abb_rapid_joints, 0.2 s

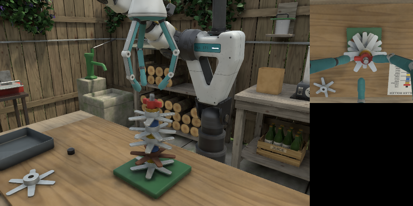R joints 128 8 -93 93 123 -91 20, 504 114 256, 0 -1 -100, 44 90 -1, 50, tips 0 -32 199, 27 16 199, -27 15 199. Torso joints 291. Base. Camera 873 512 376, -67 -68 -29, -71 70 -1
MoveAbsJ [128.0,8.3,-92.9,93.0,122.5,-91.0,20.0], vmax, fine, tool0;
g_MoveTo 50.0;
Set_thumb [0.0,-31.6,199.4];
Set_index [27.2,15.7,199.3];
Set_middle [-27.0,15.5,199.4];
Set_torso [291.0];
Set_base [0.0,0.0,0.0];

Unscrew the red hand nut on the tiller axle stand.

MoveAbsJ [127.8,7.2,-92.5,92.7,122.5,-90.6,20.9], vmax, fine, tool0;
g_MoveTo 50.1;
Set_thumb [0.0,-32.4,199.2];
Set_index [27.3,15.9,199.2];
Set_middle [-26.8,15.5,199.5];
